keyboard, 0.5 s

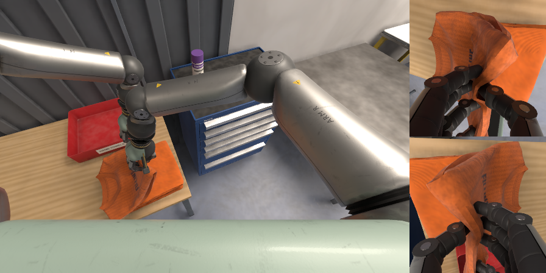R -242 582 254, -31 95 -7, -85 -31 -43, 5, tips 0 -15 145, 23 4 146, 0 8 148, -23 2 147. L -291 584 357, -26 95 -17, 86 30 42, 3, tips 0 9 145, 23 -3 147, 0 -12 148, -23 3 144. Base. Head 0 57. Camera 1641, 0 84 54, 100 0 0

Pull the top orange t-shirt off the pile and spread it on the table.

R> a17 r56 s9 l2 x5 L> a16 r56 s9 i1 l2 x3
